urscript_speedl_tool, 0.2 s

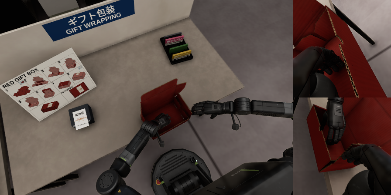R 330 915 276, -15 99 2, -97 -15 19, 96, tips 15 -12 123, 21 103 125, 4 106 126, -13 107 121, -28 105 102. L 103 1021 248, -7 99 14, -85 1 -52, 66, tips 13 -6 124, 21 -89 125, 4 -86 125, -13 -87 122, -28 -89 109. Base. Camera 1818, 1 92 39, 100 -1 0

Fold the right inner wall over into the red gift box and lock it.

speedl(in_tool([-0.012, 0.106, 0.011, -0.18, 0.10, -0.64]), a=5) # right
rq_move(0) # right
set_thumb([-0.001, 0.010, 0.002]) # right
set_index([0.001, -0.021, 0.012]) # right
set_middle([0.000, -0.011, -0.006]) # right
set_ring([0.000, -0.016, 0.000]) # right
set_little([-0.001, -0.007, -0.001]) # right
speedl(in_tool([-0.001, 0.002, 0.001, 0.00, 0.00, 0.00]), a=5) # left
rq_move(42) # left
set_thumb([0.005, 0.015, -0.001]) # left
set_index([-0.001, 0.008, 0.003]) # left
set_middle([0.000, 0.000, 0.000]) # left
set_ring([0.000, 0.000, 0.000]) # left
set_little([0.000, 0.000, 0.000]) # left
set_base([0.000, 0.000, 0.00])
